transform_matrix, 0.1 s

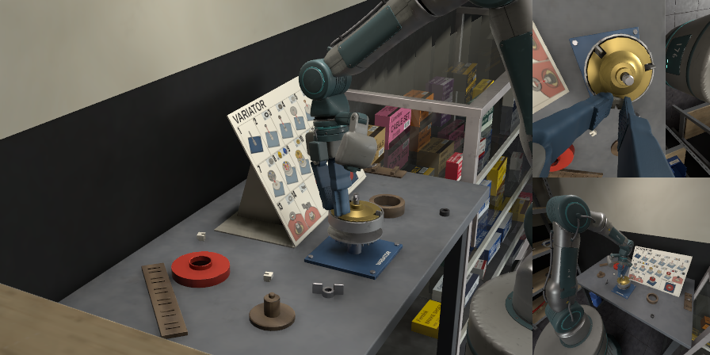R 435 97 117, -23 6 -97, -95 20 24, 14. Base. Camera -420 1112 719, 67 -64 -38, -70 -72 -1
matrix: -0.209 -0.950 -0.233 0.435 -0.978 0.199 0.065 0.097 -0.015 0.241 -0.970 0.117; gripper: 0.014
base: 0.000 0.000 0.000

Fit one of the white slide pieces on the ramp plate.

matrix: -0.209 -0.950 -0.232 0.436 -0.978 0.200 0.065 0.098 -0.015 0.241 -0.971 0.112; gripper: 0.000
